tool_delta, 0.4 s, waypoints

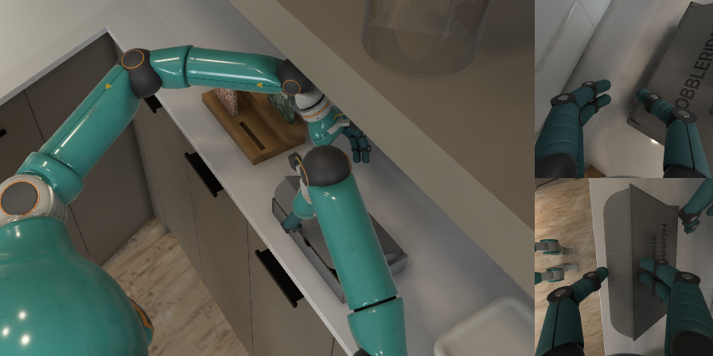R 77 880 677, -2 94 35, 84 -17 52, 43, tips 0 -30 145, 12 29 146, -12 30 146. L 169 912 831, 52 84 -17, -54 16 -83, 36, tips 0 27 145, 12 -26 147, -12 -26 147. Base. Camera 1002, 0 75 66, 100 0 0

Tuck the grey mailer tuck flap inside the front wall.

R500499501500500499499t500500500i500500500m500497500 L506515531500499489501t500500500i500500500m500500500 B500500500
